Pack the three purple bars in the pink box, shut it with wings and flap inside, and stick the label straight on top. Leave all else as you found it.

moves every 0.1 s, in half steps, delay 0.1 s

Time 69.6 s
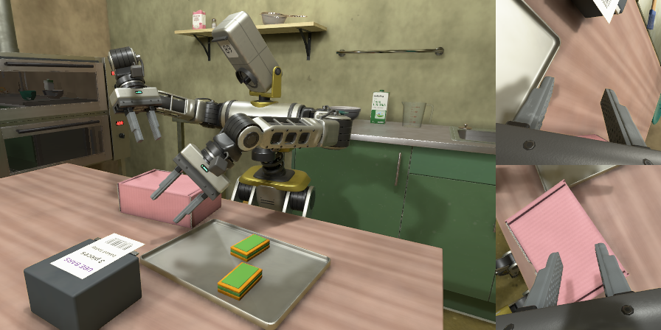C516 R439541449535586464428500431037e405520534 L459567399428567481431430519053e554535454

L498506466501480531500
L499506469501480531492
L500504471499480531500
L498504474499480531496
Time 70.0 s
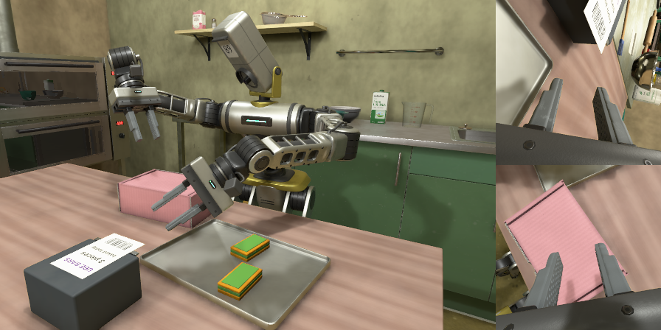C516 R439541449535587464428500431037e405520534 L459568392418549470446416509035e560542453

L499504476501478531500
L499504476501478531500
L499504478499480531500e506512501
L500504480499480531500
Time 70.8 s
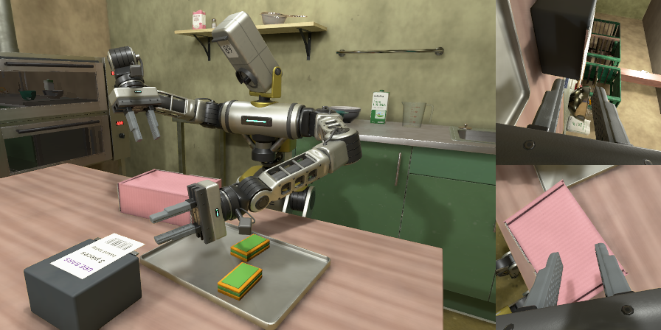C516 R439541449535587464428500431037e405520534 L458570383418510444488401500031e561545453

L501502487500488516500
L500502492498492511500
hold
hold
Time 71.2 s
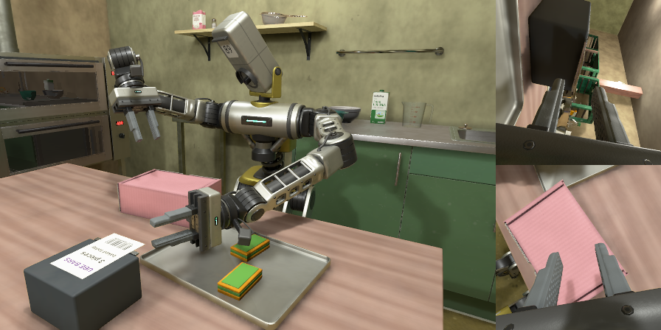C516 R439541449535587464428500431037e405520534 L458570380422500437500400500031e558548454

hold
L493500497500500500496
L484500493500500500491
L475502487
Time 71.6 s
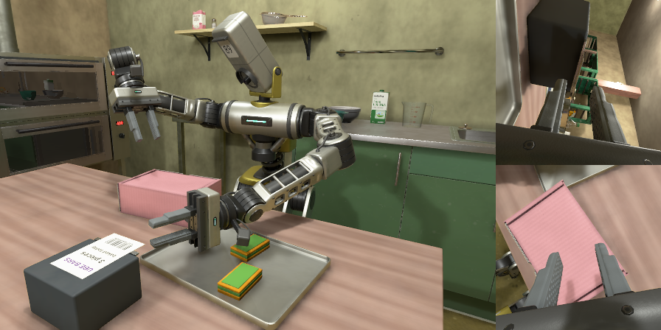C516 R439541449535587464428500431037e405520534 L457570380422500437500400500022e557548454

L467502481500500500494
L466500477
L468502478
L477502481
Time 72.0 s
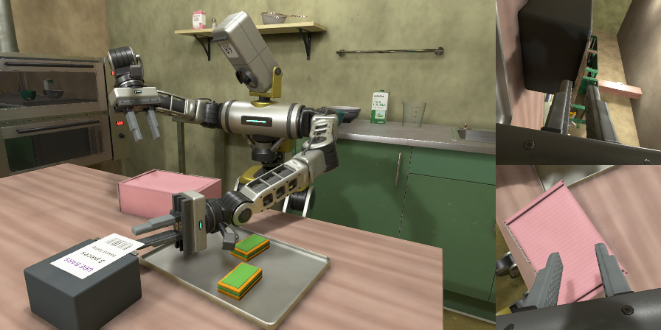C516 R439541449535587464428500431037e405520534 L451570376422500437500400500016e548551456

L482500486
hold
L498498498502500500497
hold
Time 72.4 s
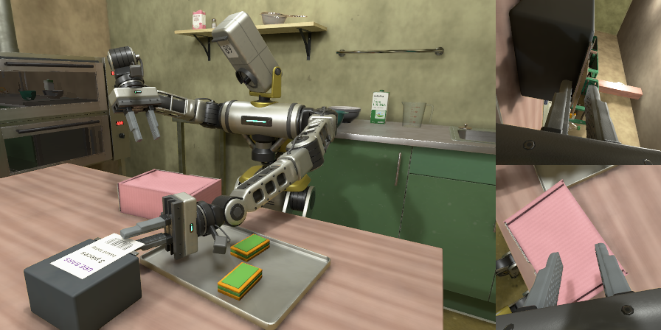C516 R439541449535587464428500431037e405520534 L448570373422500437500400500016e538552459

L500500500500500500487
hold
hold
hold
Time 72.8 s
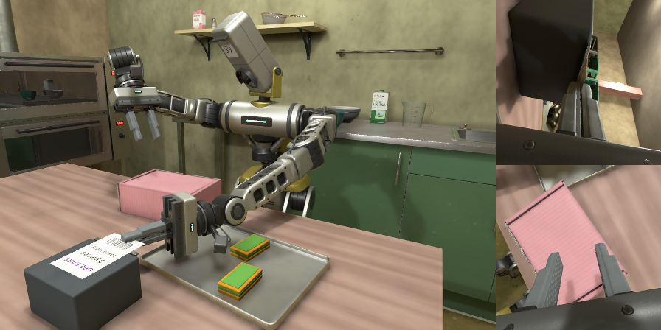C516 R439541449535587464428500431037e405520534 L448570373422500437500400500000e538551459

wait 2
L501490504
L503476505
L507458511
L509448512498500502500e540474485
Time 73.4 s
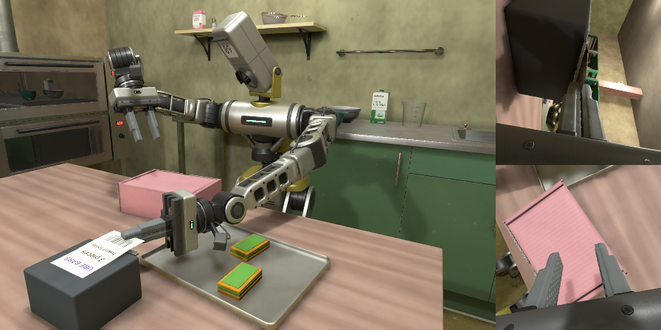C516 R439541449535587464428500431037e405520534 L448568374422500437500400500000e541550458

L505448521497500505500
L501450533492500510500
L498446554489498517500
L496438573486498522500
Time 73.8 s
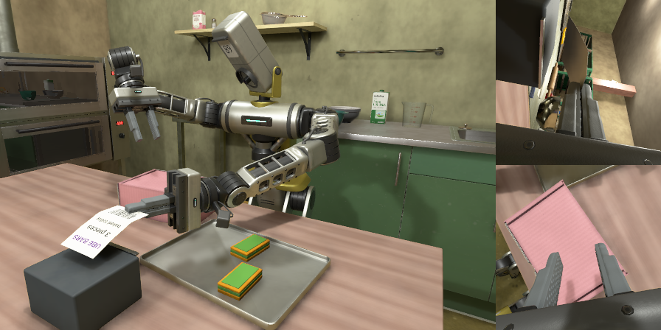C516 R439541449535587464428500431037e405520534 L449557379422495437504400503000e549545455

L497436587490498519500
L501442594495498513500e528458496
L504454600499496506500e526454498
L507468605504496501500e525456501
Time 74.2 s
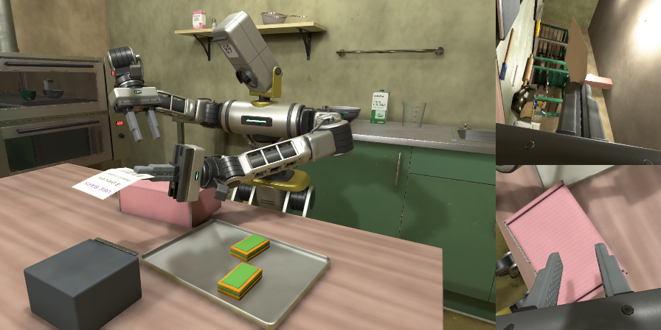C516 R439541449535587464428500431037e405520534 L448544396425481437517402510000e556538454

L512486608509498496500e517458502
L514504610512498491500e515458505
L516518607515498486500
L516526607519498483500
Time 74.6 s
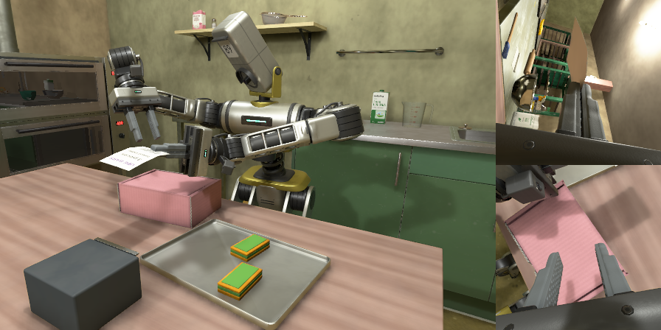C516 R439541449535587464428500431037e405520534 L451541419426487434514401504000e561529454

L514528608522498481500e489470507
L510530608522498481500e474464510
L507526605522498481500e466466512
L503520596522500481500e462470515
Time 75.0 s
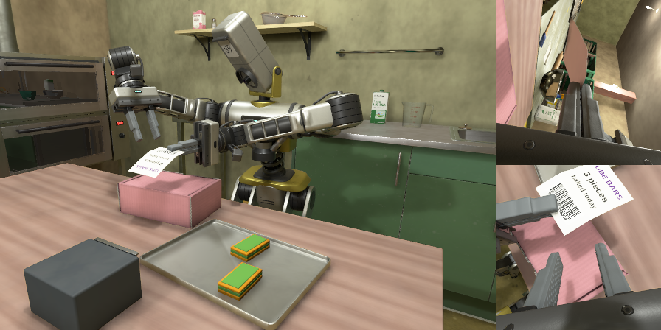C516 R439541449535587464428500431037e405520534 L454547442427507432500401489000e559522456

L499512570517500486500
L498506544510500492500
L499502521505500497500
hold
